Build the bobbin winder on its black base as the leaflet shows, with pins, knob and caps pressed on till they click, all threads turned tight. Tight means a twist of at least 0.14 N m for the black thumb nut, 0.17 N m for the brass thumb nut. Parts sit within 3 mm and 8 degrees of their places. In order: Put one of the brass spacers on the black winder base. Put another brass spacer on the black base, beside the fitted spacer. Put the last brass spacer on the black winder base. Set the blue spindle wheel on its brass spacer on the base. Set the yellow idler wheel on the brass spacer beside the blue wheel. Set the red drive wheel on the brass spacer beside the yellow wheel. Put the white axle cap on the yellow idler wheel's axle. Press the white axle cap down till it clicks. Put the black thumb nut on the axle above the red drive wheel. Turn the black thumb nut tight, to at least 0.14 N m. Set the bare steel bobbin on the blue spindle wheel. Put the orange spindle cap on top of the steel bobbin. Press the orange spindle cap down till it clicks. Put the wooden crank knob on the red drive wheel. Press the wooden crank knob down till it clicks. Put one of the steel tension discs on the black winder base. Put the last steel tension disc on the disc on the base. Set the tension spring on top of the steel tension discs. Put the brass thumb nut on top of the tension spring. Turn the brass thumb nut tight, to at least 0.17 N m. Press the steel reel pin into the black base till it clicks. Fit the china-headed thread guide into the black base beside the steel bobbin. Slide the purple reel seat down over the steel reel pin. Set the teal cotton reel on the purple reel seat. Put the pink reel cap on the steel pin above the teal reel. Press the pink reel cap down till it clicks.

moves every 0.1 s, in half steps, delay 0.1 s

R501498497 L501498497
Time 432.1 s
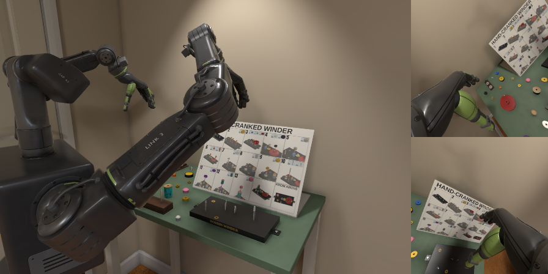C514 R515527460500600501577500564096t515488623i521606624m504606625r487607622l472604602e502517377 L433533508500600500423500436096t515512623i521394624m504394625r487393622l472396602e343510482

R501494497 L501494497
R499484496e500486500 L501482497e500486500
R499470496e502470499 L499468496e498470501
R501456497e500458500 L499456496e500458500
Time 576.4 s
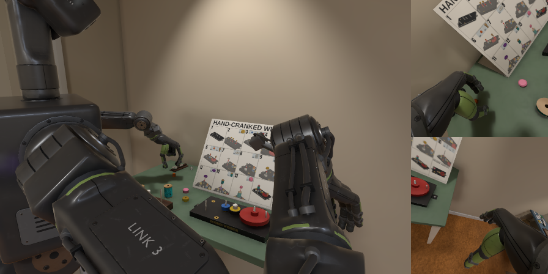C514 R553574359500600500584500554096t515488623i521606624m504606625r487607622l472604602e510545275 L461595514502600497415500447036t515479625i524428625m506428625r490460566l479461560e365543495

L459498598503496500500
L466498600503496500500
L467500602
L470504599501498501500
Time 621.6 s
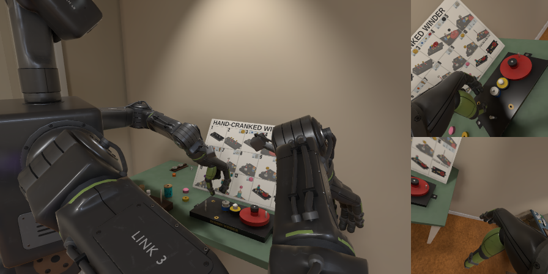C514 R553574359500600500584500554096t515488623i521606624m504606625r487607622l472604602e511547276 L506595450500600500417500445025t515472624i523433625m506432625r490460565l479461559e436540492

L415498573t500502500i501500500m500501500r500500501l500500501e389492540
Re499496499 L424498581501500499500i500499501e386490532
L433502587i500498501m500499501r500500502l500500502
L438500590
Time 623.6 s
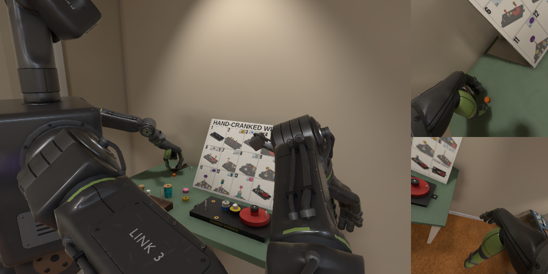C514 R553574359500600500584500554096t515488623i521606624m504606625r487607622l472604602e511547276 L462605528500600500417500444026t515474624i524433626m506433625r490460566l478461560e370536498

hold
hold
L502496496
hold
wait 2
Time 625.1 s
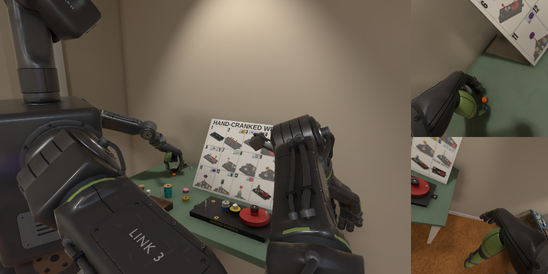C514 R553574359500600500584500554096t515488623i521606624m504606625r487607622l472604602e511547276 L463608528500600500417500444026t515474624i524433626m506433625r490460566l478461560e371537499

L500510500
L500508500
L499508499
L499508499
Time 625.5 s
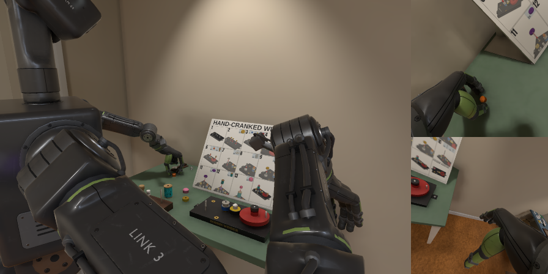C514 R553574359500600500584500554096t515488623i521606624m504606625r487607622l472604602e511547276 L463611528500600500417500444026t515474624i524433626m506433625r490460566l478461560e372537499

L499510499
L497510500
L497498500i500499500
hold
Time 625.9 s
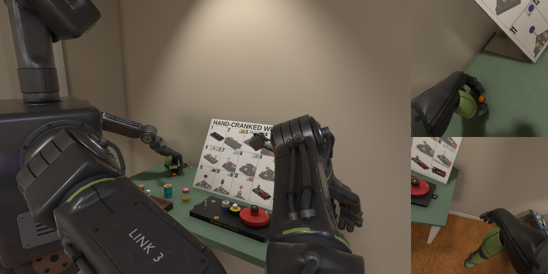C514 R553574359500600500584500554096t515488623i521606624m504606625r487607622l472604602e511547276 L463612528500600501417501444026t515474624i524434625m506433625r490460566l478461560e373538499

Li500499500
L499498499
Li500499500
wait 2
L496498498
L494500500t500496500i500504500m500505500
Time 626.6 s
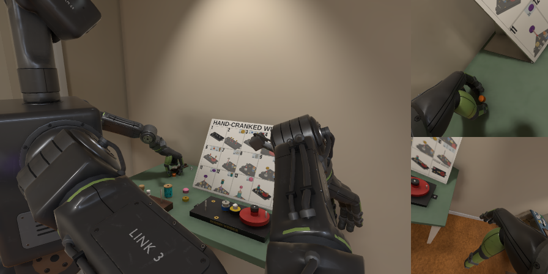C514 R553574359500600500584500554096t515488623i521606624m504606625r487607622l472604602e511547276 L463612528500600500417500444027t515474624i524432625m506433625r490460566l478461560e373538499

hold
Lt500496500i500505500m500505500
Lt500496500i500505500m500505500
Li500505500m500505500
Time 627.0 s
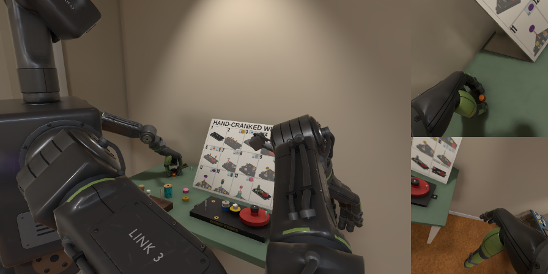C514 R553574359500600500584500554096t515488623i521606624m504606625r487607622l472604602e511547276 L462612528500600500417500444020t515471624i524436625m506437625r490460566l478461560e372538499

Lt500496500i500505500m500505500
Lt500496500i500505500m500505500
Lt500496500i500505500m500505500
Lt499500500i500506500m500501500
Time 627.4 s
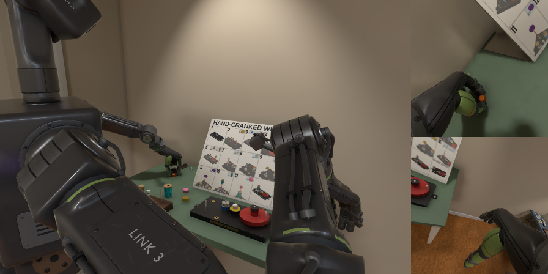C514 R553574359500600500584500554096t515488623i521606624m504606625r487607622l472604602e511547276 L462612528500600500417500444011t515468625i524441626m506443626r490460566l478461560e372538499

L499500499t500496499i500502499m500502499
Lt500491497i499502498m500503498r500500498l501500498
Lt502486496i499503498m499505497r500500497
Li499504498m499505497l501500497
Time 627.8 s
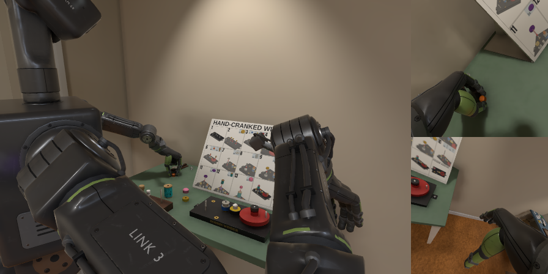C514 R553574359500600500584500554096t515488623i521606624m504606625r487607622l472604602e511547276 L462612528500600500417500444010t515468625i524444625m507444626r490460566l478461559e372538499

L500498500i499506498m499506497r500500497
Lt501489497r500500497l501500498
Ll501500498
Lm500505498r500500497l500500498
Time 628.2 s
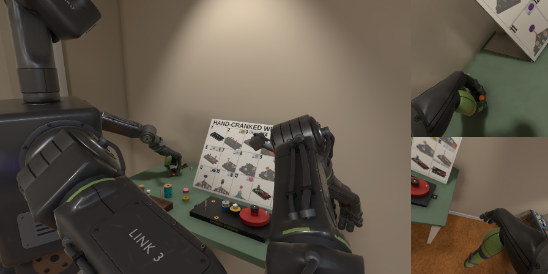C514 R553574359500600500584500554096t515488623i521606624m504606625r487607622l472604602e511547276 L462612528500600500417500444008t515466624i524443625m506444625r490460562l479461556e372538499

L499492499
L499480499r500499497l500500498
L502470485
L507472451r500499498l500499498
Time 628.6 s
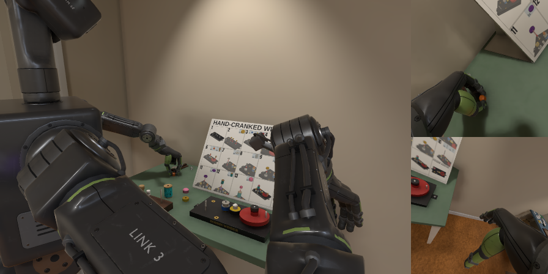C514 R553574359500600500584500554096t515488623i521606624m504606625r487607622l472604602e511547276 L462611528500600500417500444008t515466624i524443625m506444625r490460559l479461554e371537499

L513478421
L515484406
L520484402i498506498r499499499l500499499
L527484401
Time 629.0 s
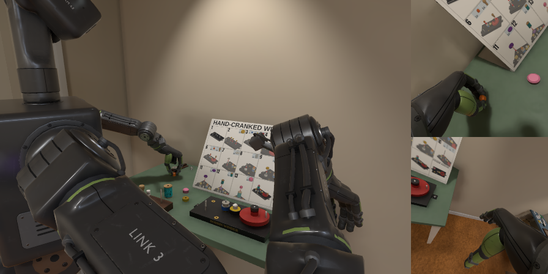C514 R553574359500600500584500554096t515488623i521606624m504606625r487607622l472604602e511547276 L465606514500600501417500444008t515466624i524443625m506444625r490459557l478460552e370537498

L534486403
L544486408r500498499l500499499e560504516
L550484412e576506516
L553482412e583504515
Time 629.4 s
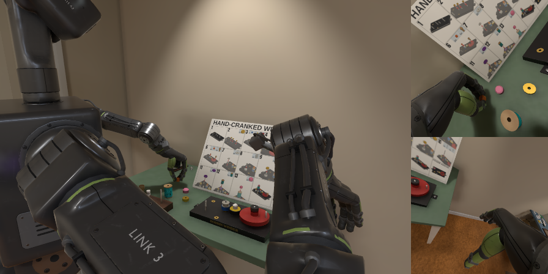C514 R553574359500600500584500554096t515488623i521606624m504606625r487607622l472604602e511547276 L472603493500600501417500444008t515466624i524443625m506444625r490458556l478459551e379538501

L553484412497502500500
L552484414
L552486414
L553484415
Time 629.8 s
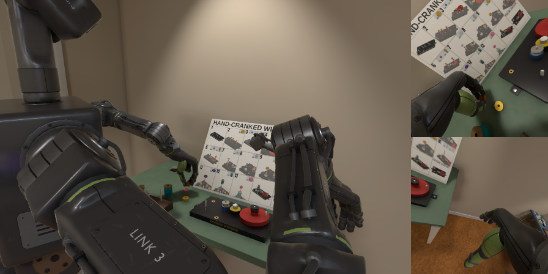C514 R553574359500600500584500554096t515488623i521606624m504606625r487607622l472604602e511547276 L484600474500600500417500445008t515466624i524443625m506444625r490457556l478458551e399540502

L557484417e610500479
L564484424
L572482433
L577482436
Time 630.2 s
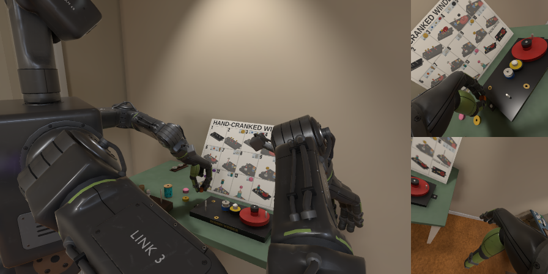C514 R553574359500600500584500554096t515488623i521606624m504606625r487607622l472604602e511547276 L497597457500600500417500445008t515466624i524443625m506444625r490457556l478458551e422541498

L573484443
L559488455e568496459
L540490470e544494471
L518494487e521494487
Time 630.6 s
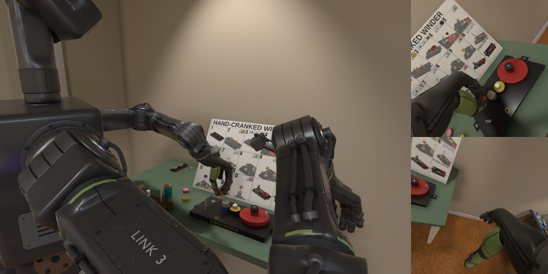C514 R553574359500600500584500554096t515488623i521606624m504606625r487607622l472604602e511546276 L513594444500600500417499445008t515466624i524443625m506444625r490457556l478458551e440541489

Le506502495
L496496501
hold
hold
